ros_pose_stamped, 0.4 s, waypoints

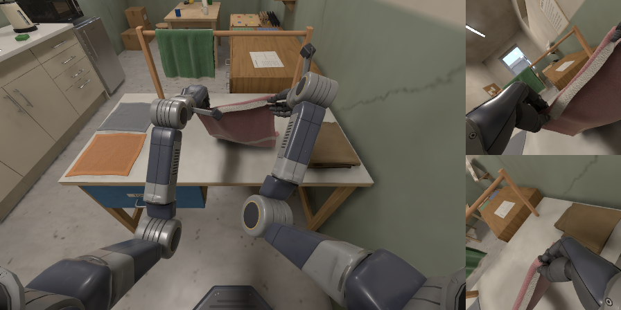R 669 -133 1094, 59 64 -49, 49 -77 -41, 0, tips 15 42 124, 22 53 126, 3 49 126, -12 47 122, -28 49 109. L 666 96 1064, 51 -9 -85, -84 15 -52, 0, tips 14 -37 124, 22 -50 126, 3 -51 126, -12 -47 121, -28 -49 109. Base. Head 0 48. Camera 113 0 1436, 67 0 -75, 0 -100 0
right_pose: {position: {x: 0.6687, y: -0.1334, z: 1.0939}, orientation: {x: -0.852, y: -0.144, z: -0.399, w: 0.308}}
right_gripper: {position: 0.0000}
right_thumb: {thumb_x: 0.0147, thumb_y: 0.0424, thumb_z: 0.1244}
right_index: {index_x: 0.0220, index_y: 0.0526, index_z: 0.1263}
right_middle: {middle_x: 0.0030, middle_y: 0.0485, middle_z: 0.1262}
right_ring: {ring_x: -0.0125, ring_y: 0.0468, ring_z: 0.1219}
right_little: {little_x: -0.0279, little_y: 0.0486, little_z: 0.1087}
left_pose: {position: {x: 0.6664, y: 0.0961, z: 1.0643}, orientation: {x: -0.619, y: 0.738, z: -0.207, w: 0.174}}
left_gripper: {position: 0.0000}
left_thumb: {thumb_x: 0.0137, thumb_y: -0.0368, thumb_z: 0.1236}
left_index: {index_x: 0.0221, index_y: -0.0504, index_z: 0.1257}
left_middle: {middle_x: 0.0031, middle_y: -0.0506, middle_z: 0.1256}
left_ring: {ring_x: -0.0122, ring_y: -0.0475, ring_z: 0.1215}
left_little: {little_x: -0.0280, little_y: -0.0490, little_z: 0.1089}
base: {forward: 0.0000, left: 0.0000, turn_left: 0.000}
head: {pan: 0.000, tilt: 0.838}

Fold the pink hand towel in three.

right_pose: {position: {x: 0.6689, y: -0.1334, z: 1.0944}, orientation: {x: -0.852, y: -0.144, z: -0.398, w: 0.308}}
right_thumb: {thumb_x: 0.0214, thumb_y: 0.0850, thumb_z: 0.0975}
right_index: {index_x: 0.0181, index_y: 0.0269, index_z: 0.1123}
right_middle: {middle_x: 0.0057, middle_y: 0.0341, middle_z: 0.1177}
right_ring: {ring_x: -0.0125, ring_y: 0.0467, ring_z: 0.1220}
right_little: {little_x: -0.0278, little_y: 0.0485, little_z: 0.1087}
left_pose: {position: {x: 0.6668, y: 0.0962, z: 1.0657}, orientation: {x: -0.618, y: 0.737, z: -0.209, w: 0.177}}
left_gripper: {position: 0.0003}
left_thumb: {thumb_x: 0.0215, thumb_y: -0.0788, thumb_z: 0.0995}
left_index: {index_x: 0.0174, index_y: -0.0244, index_z: 0.1114}
left_middle: {middle_x: 0.0052, middle_y: -0.0373, middle_z: 0.1182}
left_ring: {ring_x: -0.0121, ring_y: -0.0474, ring_z: 0.1214}
left_little: {little_x: -0.0279, little_y: -0.0496, little_z: 0.1089}
head: {pan: 0.001, tilt: 0.838}
